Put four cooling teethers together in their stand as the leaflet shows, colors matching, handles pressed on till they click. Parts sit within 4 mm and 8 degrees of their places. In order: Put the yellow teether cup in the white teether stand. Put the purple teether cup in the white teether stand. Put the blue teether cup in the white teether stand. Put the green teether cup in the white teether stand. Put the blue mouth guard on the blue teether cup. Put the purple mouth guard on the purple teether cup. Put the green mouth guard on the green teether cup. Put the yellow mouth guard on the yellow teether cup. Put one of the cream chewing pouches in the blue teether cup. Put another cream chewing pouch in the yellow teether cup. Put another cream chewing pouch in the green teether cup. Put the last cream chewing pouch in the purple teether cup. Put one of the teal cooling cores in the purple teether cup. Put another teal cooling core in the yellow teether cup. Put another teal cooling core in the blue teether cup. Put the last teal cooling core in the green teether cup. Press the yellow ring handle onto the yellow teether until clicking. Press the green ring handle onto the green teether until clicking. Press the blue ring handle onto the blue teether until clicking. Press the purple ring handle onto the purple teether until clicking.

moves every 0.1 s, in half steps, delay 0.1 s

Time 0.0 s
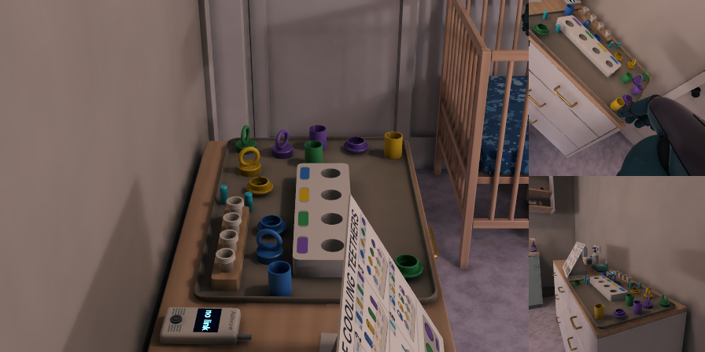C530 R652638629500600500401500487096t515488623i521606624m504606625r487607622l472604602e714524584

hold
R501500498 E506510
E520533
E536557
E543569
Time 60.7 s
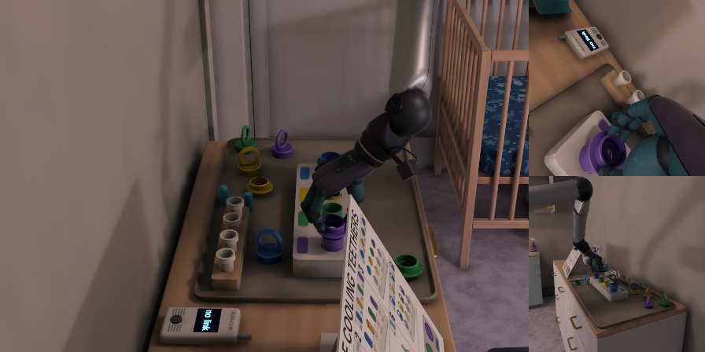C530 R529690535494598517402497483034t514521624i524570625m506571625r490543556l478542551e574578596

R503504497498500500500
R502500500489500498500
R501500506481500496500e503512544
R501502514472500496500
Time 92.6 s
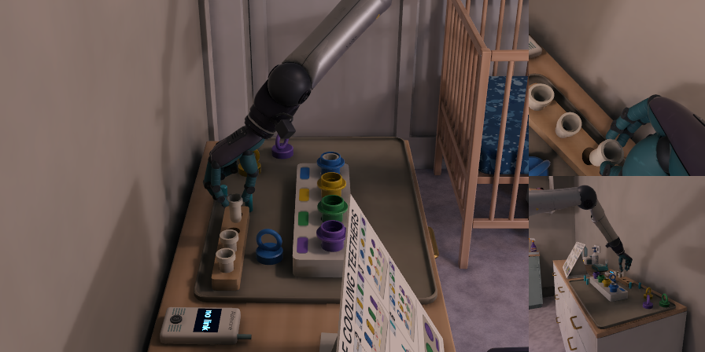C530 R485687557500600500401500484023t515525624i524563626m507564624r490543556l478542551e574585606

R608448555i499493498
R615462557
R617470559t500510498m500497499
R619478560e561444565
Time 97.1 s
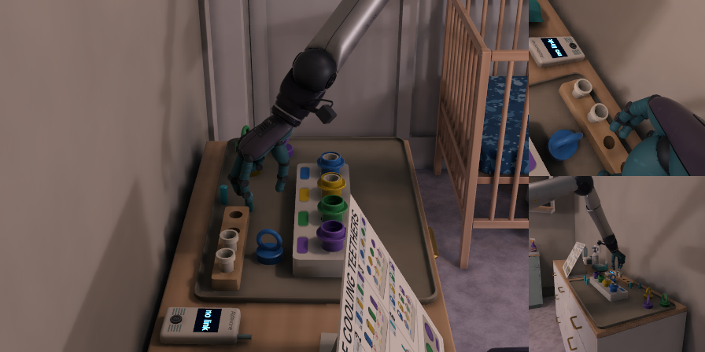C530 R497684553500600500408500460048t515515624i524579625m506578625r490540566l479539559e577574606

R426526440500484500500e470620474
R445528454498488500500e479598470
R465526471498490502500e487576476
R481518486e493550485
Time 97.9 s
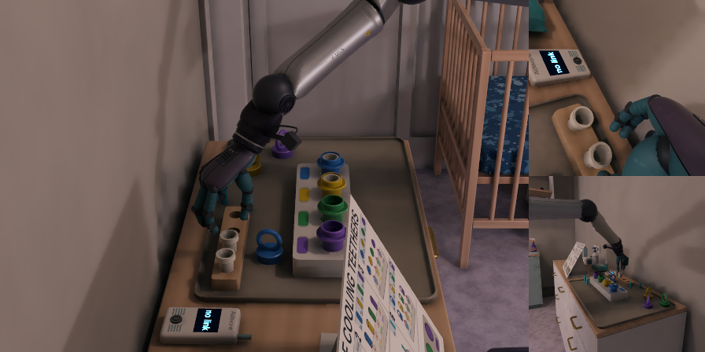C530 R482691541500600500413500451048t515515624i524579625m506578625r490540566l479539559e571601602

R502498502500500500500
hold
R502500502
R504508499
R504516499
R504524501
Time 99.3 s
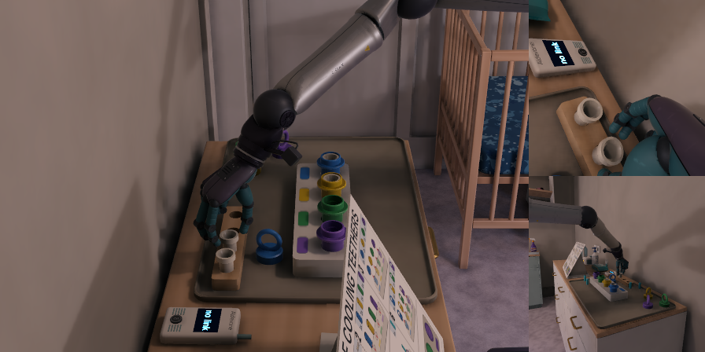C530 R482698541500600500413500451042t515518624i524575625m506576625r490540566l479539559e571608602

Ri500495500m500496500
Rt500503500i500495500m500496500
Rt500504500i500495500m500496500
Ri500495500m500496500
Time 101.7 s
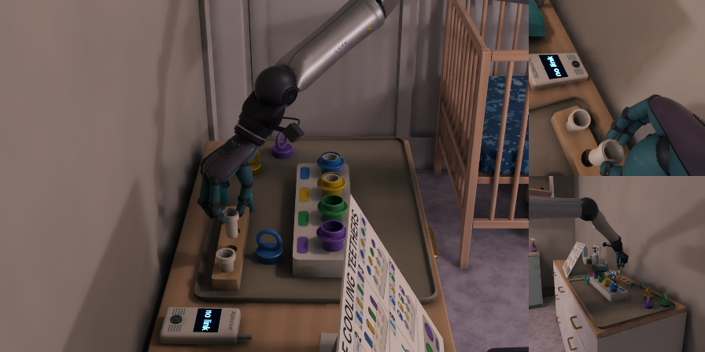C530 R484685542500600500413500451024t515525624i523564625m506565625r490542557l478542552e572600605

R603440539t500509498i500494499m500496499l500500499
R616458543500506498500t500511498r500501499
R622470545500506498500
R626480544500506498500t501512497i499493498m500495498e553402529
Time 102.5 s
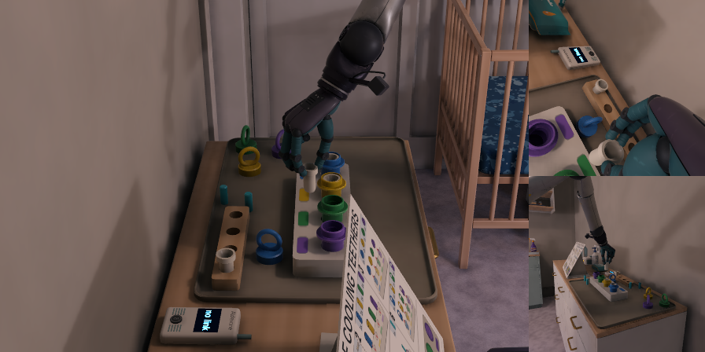C530 R522673556499600500410499457022t514527624i524563625m506564625r490543556l478542551e588563621

R555520517
R530516508
R513510503
Rt502510498
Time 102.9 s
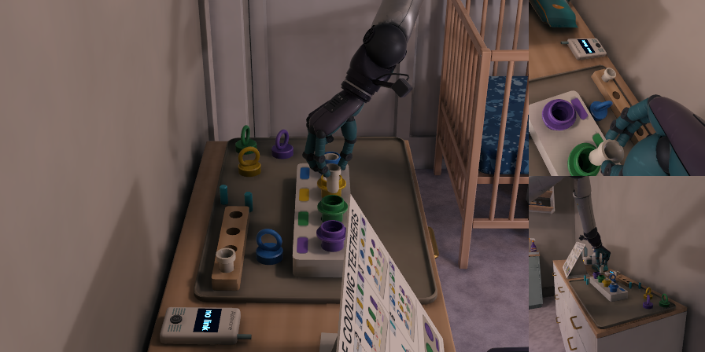C530 R531676559500600500409500459022t514527624i524563625m506564625r490543556l478542551e591565628

hold
hold
R502508500
R502518500
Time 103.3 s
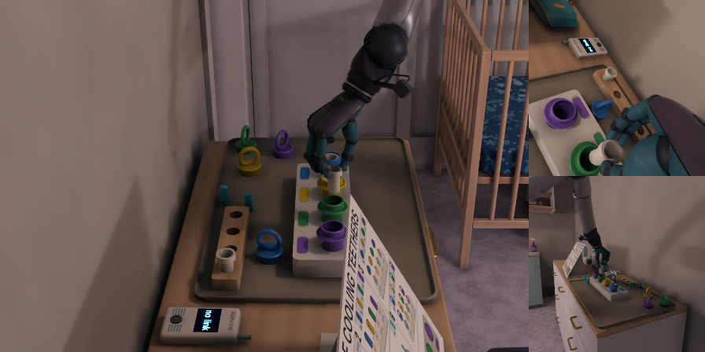C530 R531676559500600500409500458022t515526624i524563625m506564625r490543556l478542551e591566629

R502528500
R502532500
R502536500
R502540500e489546515
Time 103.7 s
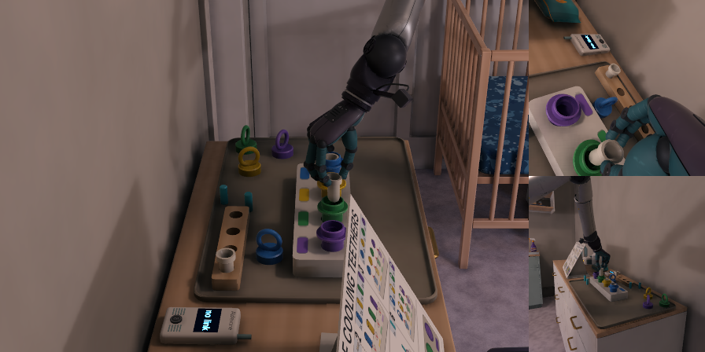C530 R531681559500600500409500458022t515526624i524563625m506564625r490543556l478542551e589570629

R502540502e488548513
R502536502e490544510
R502526502
R502518500
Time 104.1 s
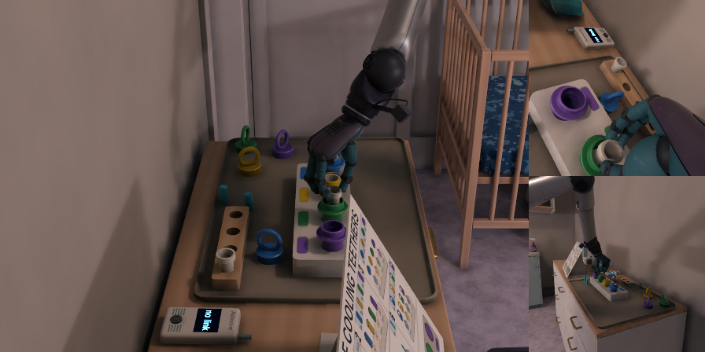C530 R531688559500600500409500458022t515526624i524563625m506564625r490543556l478542551e587577631

hold
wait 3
R502498502t500505499i499496499m500498499
R502496502t501500500i500499500m500499500
Rt500498500i500502500m500502500
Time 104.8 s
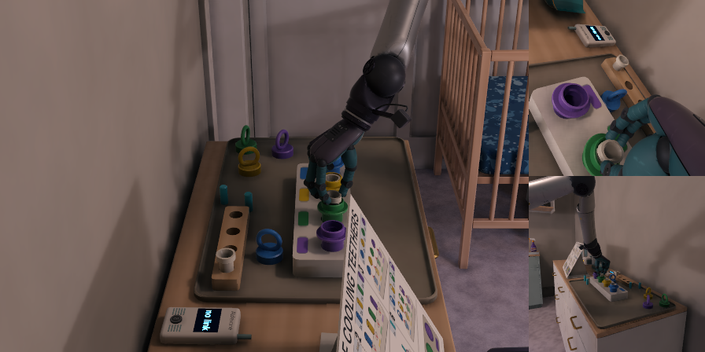C530 R531690559500600500409500458022t515526624i524563625m506564625r490543556l478542551e587580632

R502494500t500496500i500504500m500504500
R497486497t500491500i500513500m500512500r500499502l500499501
R490476492t500489500i500515500m500513500r500500504l501498505
R473470481t500494500i500510500r500499504l500499504
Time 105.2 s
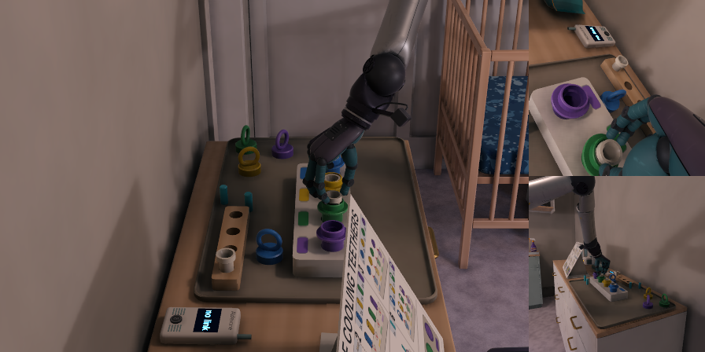C530 R531689559500600500409500458032t515521624i524568626m506569625r490543556l478541551e587579632

R454468469m500504500r500497504l501498504e483468450
R431472455r500497504l500499504e470478427
R414478443r500499504l501499504e463488414
R405486437r500501503l500501503e459502406
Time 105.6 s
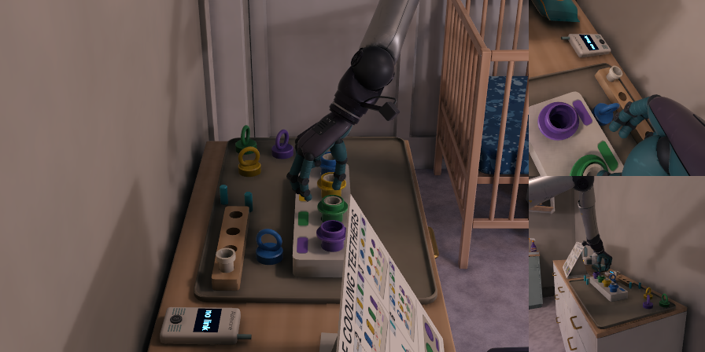C530 R523684554500600500409500458048t515515624i524578626m506578625r490540562l479539556e584574624

R402492433r500500502l501500502e459522413
R400500434r500500502l500500501e461544424
R400506434e461568435
R402512435e462588437
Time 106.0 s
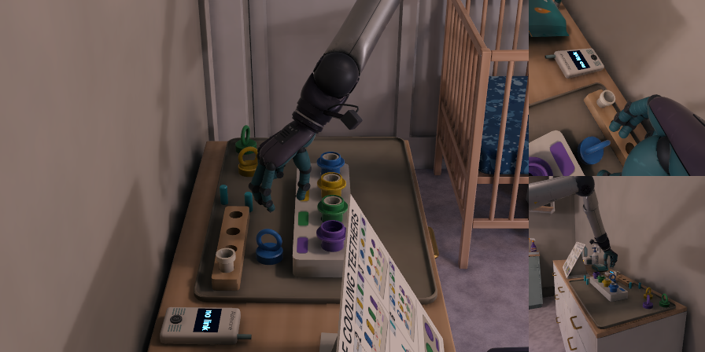C530 R506683542501600500409501458048t515515624i524578626m506578625r490540565l479539559e577576608

R405518439e468598437
R416522444
R429526456
R451526470
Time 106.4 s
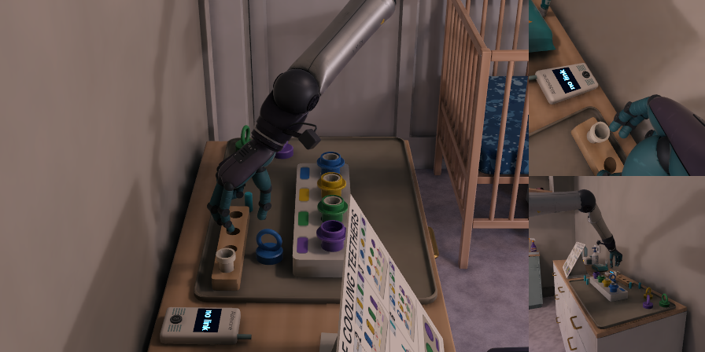C530 R488685531501600500409501458048t515515624i524578626m506578625r490540566l478539560e571592597

R470526484
R487518495
hold
hold
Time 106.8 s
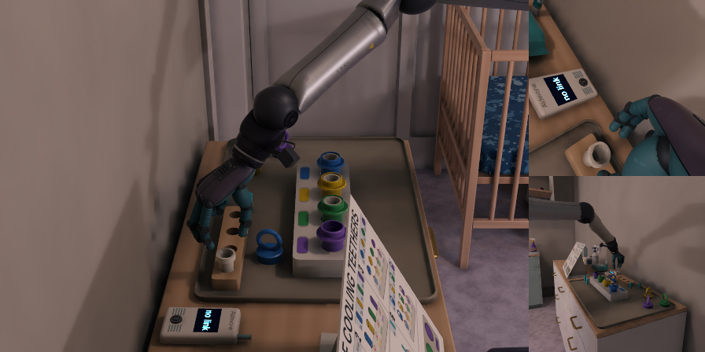C530 R481690526501600500409501458048t515515624i524578626m506578625r490540566l478539560e570602590

hold
R504506501
R504516501498500502500
R504526501
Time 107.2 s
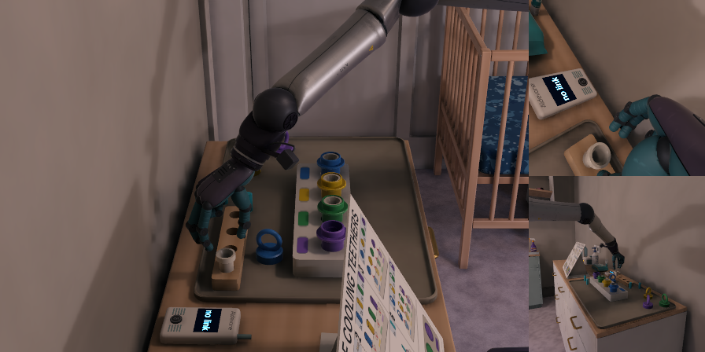C530 R481691526500600500409500458048t515515624i524578626m506578625r490540566l478539560e570603590

R502530502
R502528502
R502524502
R502514502
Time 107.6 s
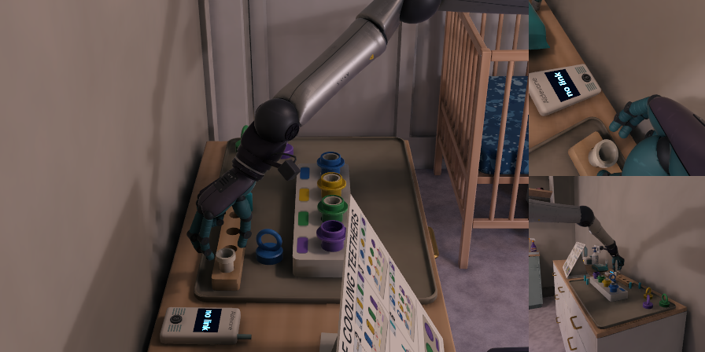C530 R481696526499600500409499458048t515515624i524578626m506578625r490540566l478539560e570606589

R502508502t500505500i500494500m500496500
hold
R502502502t500505500i500494500m500496500
Rt500504500i500494500m500496500
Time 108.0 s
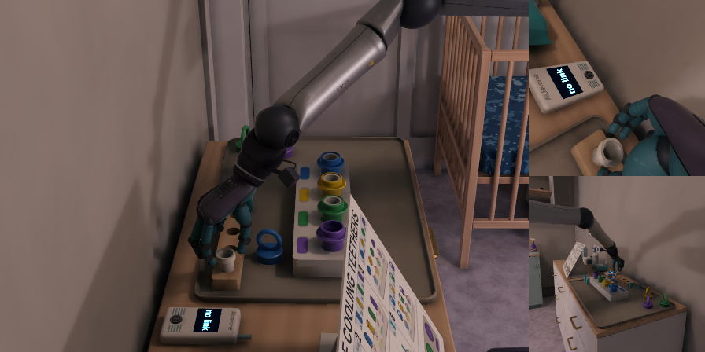C530 R481698526499600500409499458041t515518624i524574626m506575625r490540566l478539560e570608588

Rt500504500i500494500m500496500
Rt500504500i500494500m500496500
Rt500504500i500494500m500496500
Rt500504500i500496500m500496501
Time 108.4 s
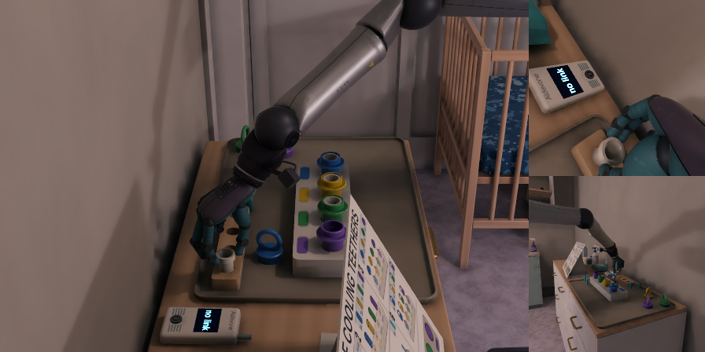C530 R481699526499600500409499458031t515523624i524567626m506571625r490540566l478539560e570608588

Rt500499500i499499500m500496501
Ri499500499m500495500
Rt500505499i499496499m500499499
Rt501511498i499494499m500499499r500500499l500500499
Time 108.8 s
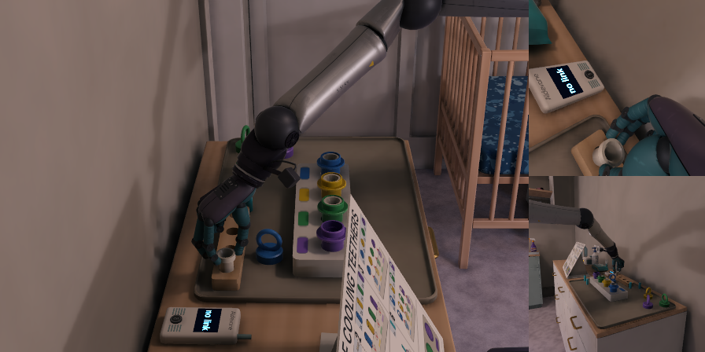C530 R481698526499600500409499458029t515522625i524566626m506566626r490540566l478539560e570608588

R503496503r500500497l501500497
R503486503i499494499m500497499
R503470503t501509498r500500497l501501497
R505448503i499493498r500500497l501501497
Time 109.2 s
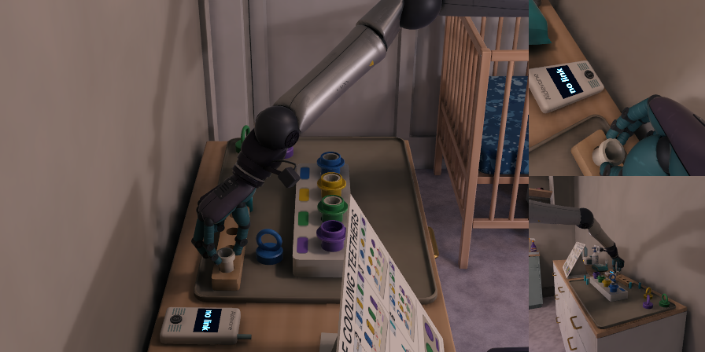C530 R481698526499600500409499458026t515525624i524565626m506567625r490540564l479539557e570608588

R513430503
R536420507m500497499r500500497l500500498
R564422513t501509498r500500497l500500498
R591432521l500500498
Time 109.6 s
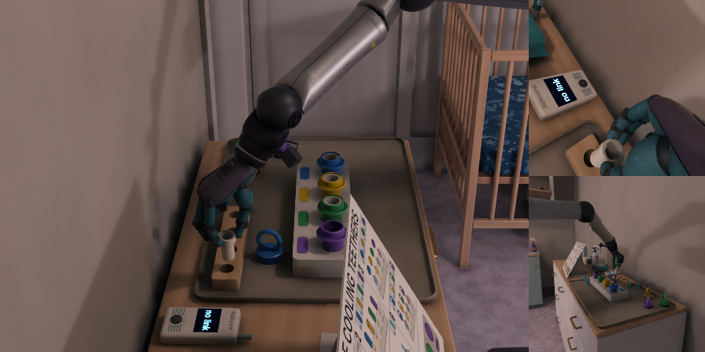C530 R483688526499600499409499458024t515525624i523564626m507566625r490540560l479540554e570599592

R607444524t502510498i499493498m499496498r500501498l500501498
R616458526t502511498r499501498
R620468525i499492498l500501499
R620476527r499501499l500501499
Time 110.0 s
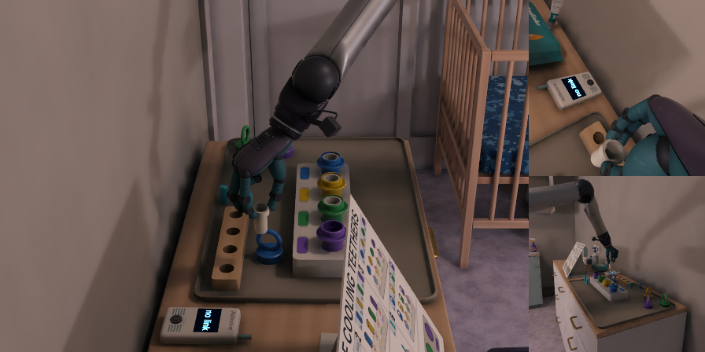C530 R500677530498600499409498458023t515526624i523564626m506565624r490541558l479541552e575578600

R618484528
R609492524
R592502519r500502499
R568510514
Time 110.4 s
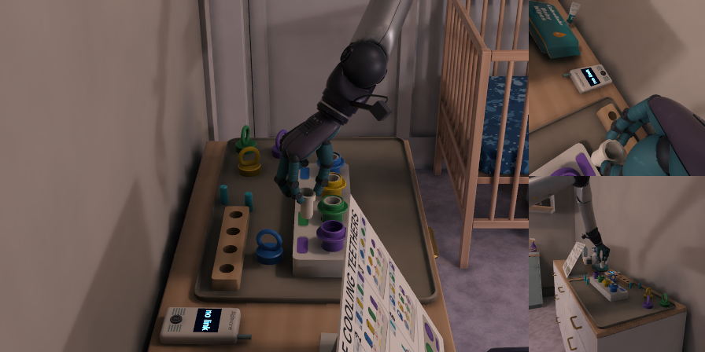C530 R520674534499600500409499459022t515527624i523563626m506565624r490542557l478541551e581565605

R543516509
R524514505
hold
hold
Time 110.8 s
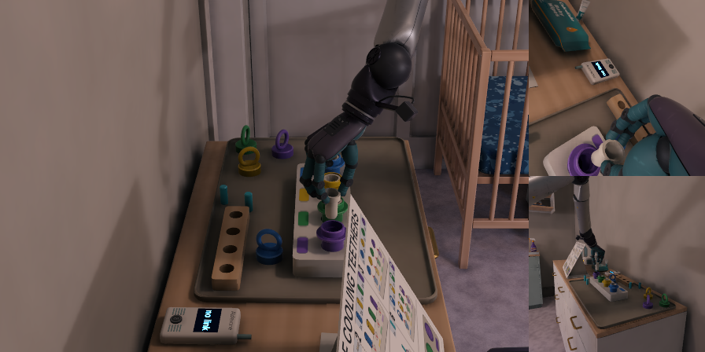C530 R528676536499600500409499459022t515527624i523563626m506565624r490543556l478542551e582565609

hold
R502506502
R502514500e491518504
R502524500e487528505
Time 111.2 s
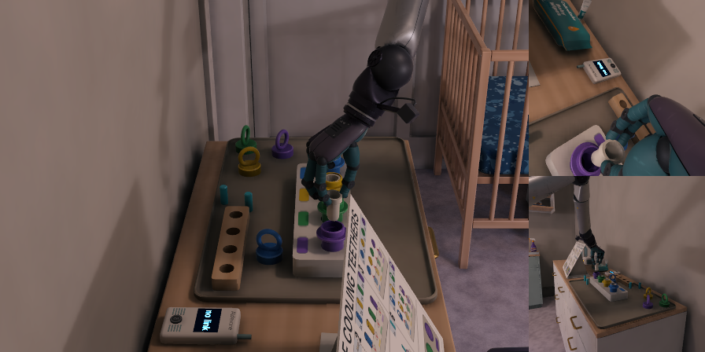C530 R529677536499600500409499458022t515527624i523563626m506565624r490543556l478542551e582565609

R502530500e485534505
R502536502e485538505
R502540502t501510498m500498500e485540505
R502538502e486540503
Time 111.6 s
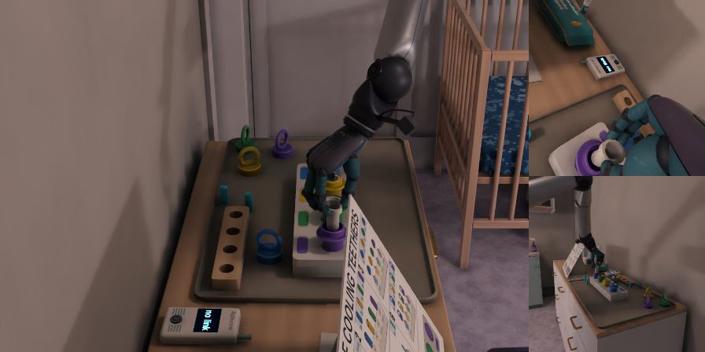C530 R529683536500600500409499458022t515527624i523563626m506565624r490543556l478542551e580570610

R500534502e488536503
R500526502e491530504
R502518502
R502508502
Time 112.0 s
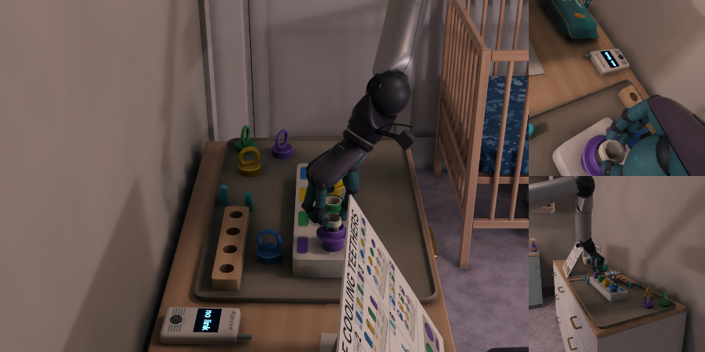C530 R529689536499600500409499458022t514527624i523563626m506565625r490543556l478542551e578576610

hold
hold
hold
Rt501505499i500496499m500499500
R502496502t500499500i500499500m500499500
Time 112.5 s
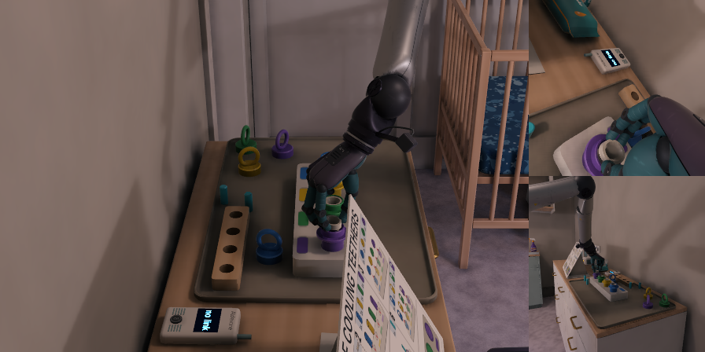C530 R529690536499600500409499458022t514527624i523563626m506565625r490543556l478542551e577578611

Rt500498500i500502500m500502500
R502496502t500496500i499504500m500504500
R504490499500496500500t501491500i500514500m500512500r500499502l500499501
R509484492500490500500t501489500i500515499m500511500r500500504l501497503
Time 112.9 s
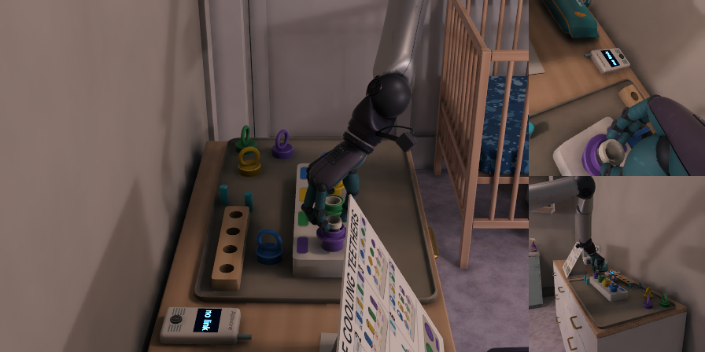C530 R529689536499600500409499458029t514523624i523566626m506568625r490543556l478542551e577578611

R516484478500482500500t501493500i500510499r500499504l500498505
R525488464500476500500r500497504l500499503
R534496448502468500500r500497504l500500502
R540504438502462500500t500508500i500496500m500495500r500499506l501500505
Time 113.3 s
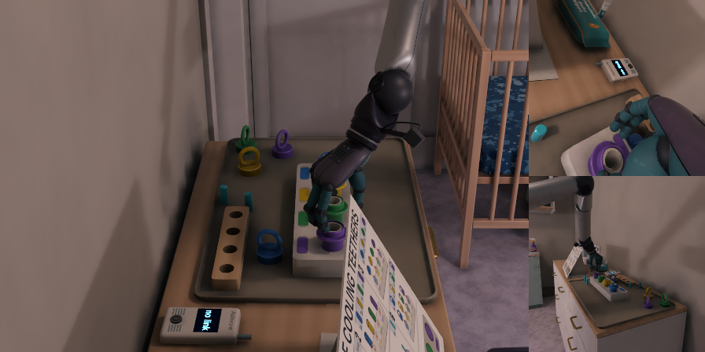C530 R531687532499600500413499450048t515515624i523578625m506578625r490542560l478539555e578575609

R541514434500458500500t500506500l501500504e489504457
R541520434500458500500t500505500i500496500e487512458
R537526443500462500500t500504500i500496500m500495500
R531526452500468500500i500496500
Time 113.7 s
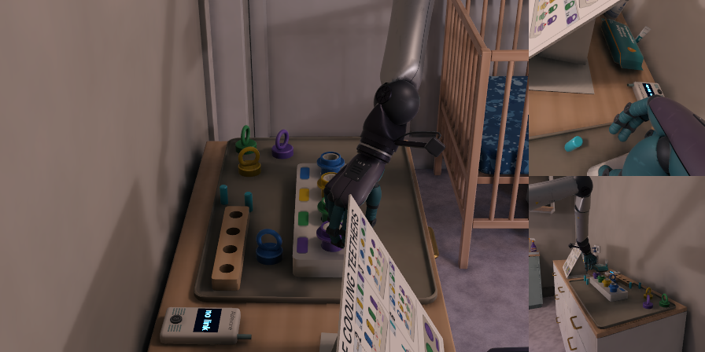C530 R538690520500600501430500429038t515521624i523574625m506573625r490541566l479539559e576574601

R522524469500474498500t500503500i500496500
R515520483500482498500i500500501
R509512492t500506499i500498500m500497499r500500498l500500499
Rt500502500i501500500m500499500r500499500l501500500
